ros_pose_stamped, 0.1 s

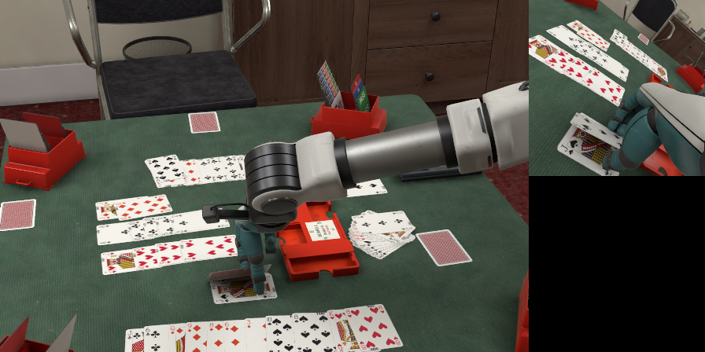R 934 53 15, 0 5 -100, -3 -100 -5, 33, tips 11 13 126, 24 61 125, 6 61 125, -10 40 66. Camera 1093 1008 735, -16 -85 -50, -98 19 0
pose: {position: {x: 0.9336, y: 0.0525, z: 0.0153}, orientation: {x: -1.000, y: 0.013, z: -0.001, w: 0.027}}
gripper: {position: 0.0333}
thumb: {thumb_x: 0.0114, thumb_y: 0.0127, thumb_z: 0.1256}
index: {index_x: 0.0239, index_y: 0.0609, index_z: 0.1251}
middle: {middle_x: 0.0060, middle_y: 0.0611, middle_z: 0.1249}
ring: {ring_x: -0.0102, ring_y: 0.0404, ring_z: 0.0662}

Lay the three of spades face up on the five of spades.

pose: {position: {x: 0.9336, y: 0.0527, z: 0.0149}, orientation: {x: -1.000, y: 0.013, z: -0.001, w: 0.026}}
gripper: {position: 0.0420}
thumb: {thumb_x: 0.0100, thumb_y: 0.0042, thumb_z: 0.1248}
index: {index_x: 0.0240, index_y: 0.0613, index_z: 0.1252}
middle: {middle_x: 0.0061, middle_y: 0.0613, middle_z: 0.1249}
ring: {ring_x: -0.0102, ring_y: 0.0404, ring_z: 0.0663}
